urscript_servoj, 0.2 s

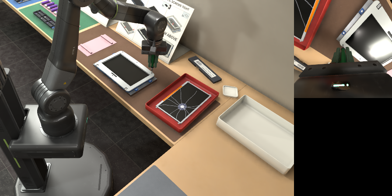R joints -37 30 85 0 65 130, 481 238 82, 0 -1 -100, -100 5 0, 17. Torso joints 348. Base. Camera 370 -765 900, 7 69 -72, 100 -4 5
servoj([-0.6521, 0.5323, 1.4813, -0.0073, 1.1311, 2.2760])
rq_move(216)
set_torso([0.348])
set_base([0.000, 0.000, 0.0000])

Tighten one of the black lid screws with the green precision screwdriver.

servoj([-0.6519, 0.5412, 1.4825, -0.0050, 1.1257, 2.7813])
rq_move(255)
set_base([0.000, 0.000, 0.0001])
